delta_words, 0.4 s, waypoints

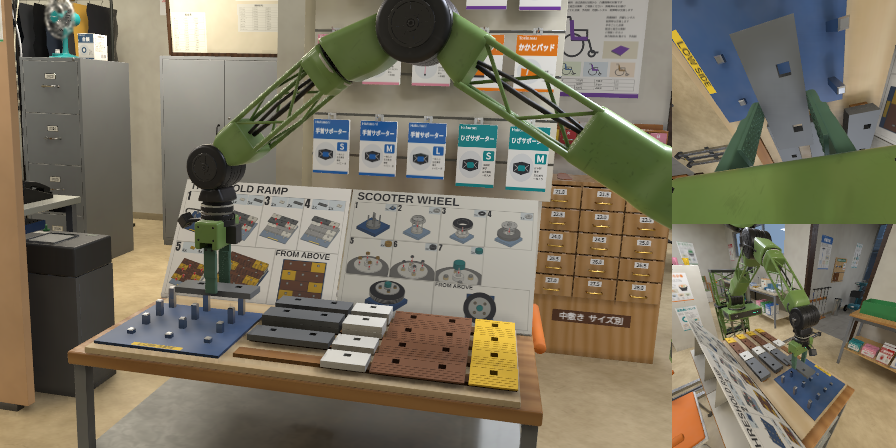R -224 379 1290, 1 100 -1, 23 0 97, 55. Base. Camera 478, 1 19 98, 100 -3 0

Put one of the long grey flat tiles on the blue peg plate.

R left 83 down 10 away 93 tipaway 0 close 9
